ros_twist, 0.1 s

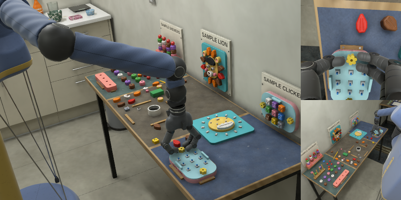R 316 -957 831, 0 0 -100, 94 -35 0, 25, tips 0 -25 158, 15 23 160, -15 23 160. Base. Camera -620 -1880 1735, 59 67 -45, 71 -70 -11

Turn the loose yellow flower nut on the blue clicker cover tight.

twist: {linear: {x: -0.005, y: -0.001, z: 0.001}, angular: {x: 0.00, y: 0.01, z: 1.86}}
gripper: {position: 0.025}
thumb: {thumb_x: 0.000, thumb_y: 0.000, thumb_z: 0.000}
index: {index_x: 0.000, index_y: 0.000, index_z: 0.000}
middle: {middle_x: 0.000, middle_y: 0.000, middle_z: 0.000}
cmd_vel: {linear: {x: 0.000, y: 0.000}, angular: {z: 0.00}}
